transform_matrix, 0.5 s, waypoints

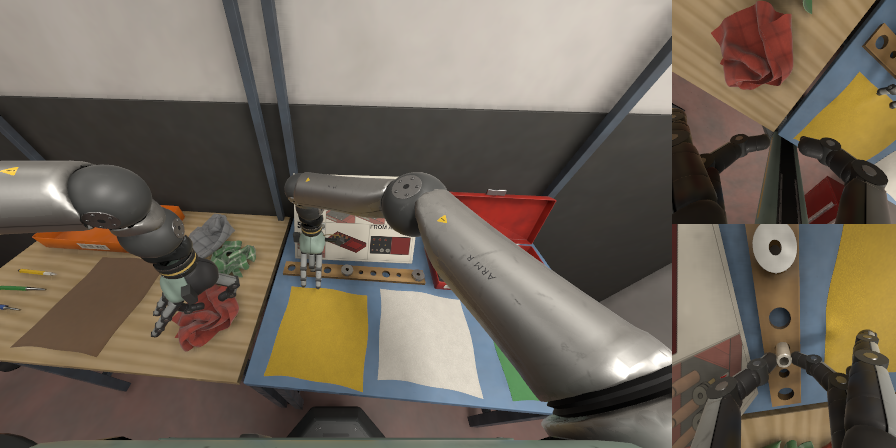R 572 73 44, -10 0 -99, -99 7 10, 13, tips 0 -16 145, 23 86 142, 0 14 147, -23 81 144. L 362 275 194, 0 1 -100, 44 -90 -1, 28, tips 0 24 129, 23 -102 129, 0 -22 131, -23 -103 129. Base. Head 0 45. Camera 137 3 670, 70 0 -71, 0 -100 0
right matrix: -0.066 -0.993 -0.102 0.572 -0.998 0.066 0.004 0.073 0.002 0.102 -0.995 0.044; gripper: 0.013; thumb: 0.000 -0.016 0.145; index: 0.023 0.086 0.142; middle: 0.000 0.014 0.147; ring: -0.023 0.081 0.144
left matrix: 0.898 0.441 -0.001 0.362 0.441 -0.898 0.008 0.275 0.002 -0.007 -1.000 0.194; gripper: 0.028; thumb: 0.000 0.024 0.129; index: 0.023 -0.102 0.129; middle: 0.000 -0.022 0.131; ring: -0.023 -0.103 0.129
base: 0.000 0.000 0.000
head: 0.000 0.785

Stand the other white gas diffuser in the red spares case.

right matrix: -0.065 -0.993 -0.102 0.572 -0.998 0.065 0.005 0.073 0.002 0.102 -0.995 0.062; gripper: 0.000; thumb: 0.000 -0.009 0.142; index: 0.023 0.089 0.139; middle: 0.000 0.005 0.142
left matrix: 0.898 0.441 -0.001 0.362 0.441 -0.898 0.009 0.275 0.003 -0.008 -1.000 0.193; thumb: 0.000 0.025 0.129
